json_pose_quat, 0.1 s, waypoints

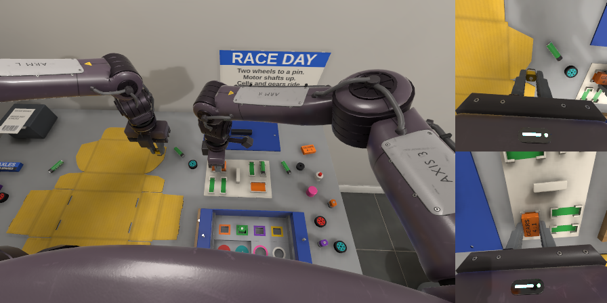R 464 82 28, 0 0 -100, -100 -8 0, 29. L 467 280 74, 0 0 -100, 8 -100 0, 19. Base. Head 7 57. Camera 126 11 640, 54 6 -84, 12 -99 0
{"right": {"position": [0.464, 0.082, 0.028], "rotation": [0.000, 0.735, -0.678, 0.000], "gripper": 0.029}, "left": {"position": [0.467, 0.280, 0.074], "rotation": [0.001, 0.999, 0.041, -0.001], "gripper": 0.019}, "base": [0.000, 0.000, 0.000], "head": [0.121, 0.994]}

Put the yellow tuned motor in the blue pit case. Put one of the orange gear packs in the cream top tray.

{"right": {"position": [0.463, 0.084, 0.028], "rotation": [-0.001, 0.732, -0.682, -0.001], "gripper": 0.025}, "left": {"position": [0.467, 0.281, 0.075], "rotation": [0.000, 0.999, 0.049, -0.001], "gripper": 0.000}, "base": [0.000, -0.001, 0.000], "head": [0.113, 0.992]}
